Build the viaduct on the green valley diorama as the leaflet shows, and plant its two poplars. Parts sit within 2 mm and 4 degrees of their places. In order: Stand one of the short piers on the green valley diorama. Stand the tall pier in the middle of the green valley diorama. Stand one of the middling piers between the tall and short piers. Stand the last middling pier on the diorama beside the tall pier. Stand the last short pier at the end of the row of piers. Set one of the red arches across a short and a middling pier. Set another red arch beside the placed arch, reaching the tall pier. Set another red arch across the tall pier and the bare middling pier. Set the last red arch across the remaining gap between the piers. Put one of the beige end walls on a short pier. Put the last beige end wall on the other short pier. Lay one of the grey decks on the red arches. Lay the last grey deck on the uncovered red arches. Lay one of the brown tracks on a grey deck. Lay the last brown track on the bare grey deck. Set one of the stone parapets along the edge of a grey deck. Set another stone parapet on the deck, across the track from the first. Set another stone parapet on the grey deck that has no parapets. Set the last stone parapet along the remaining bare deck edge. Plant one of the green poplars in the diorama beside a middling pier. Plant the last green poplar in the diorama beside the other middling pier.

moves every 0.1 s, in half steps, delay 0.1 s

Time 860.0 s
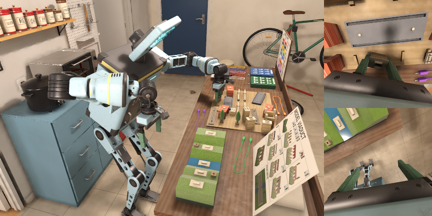C529 R484648449499600501450500413110e408585447 L591692619500600500441500419046e547638683

L484460470500502500500e510490492
L468456446500506500500
L461460436500518500500
L459470432500530502500
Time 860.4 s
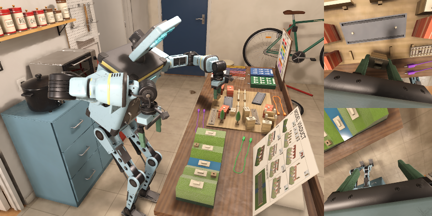C529 R484648449499600501450500413110e408585447 L586683610500600500436500423046e551637678

L455472422500534502500
L449470410500534500500
L445472404500532500500
L447472404500532500500e541500422
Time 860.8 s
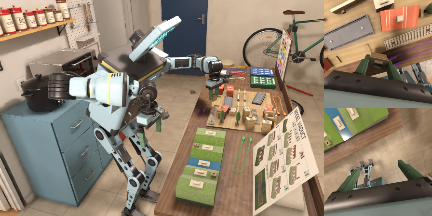C529 R484648449499600501450500413110e408585447 L575677591500600500419500441046e559640665

L451474402498532500500e539482416
L455476398498532500500e537470408
L461480396500532500500e531470402
L467484394500532500500e525466398
